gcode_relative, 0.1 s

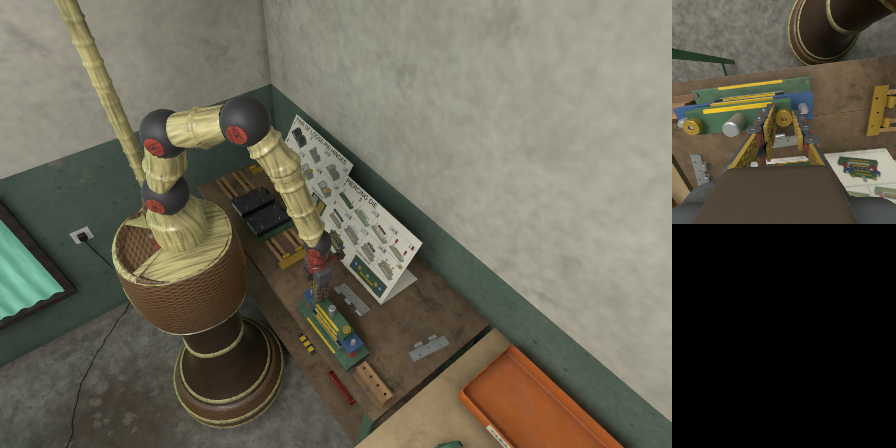R 384 -269 973, 0 0 -100, -15 99 0, 26. Base. Camera 113 -937 2173, 29 58 -76, 91 -41 3

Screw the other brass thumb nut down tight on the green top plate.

G91 G1 X0.7 Y-0.1 Z0.0 A0.0 B0.1 C-6.7 S0.0
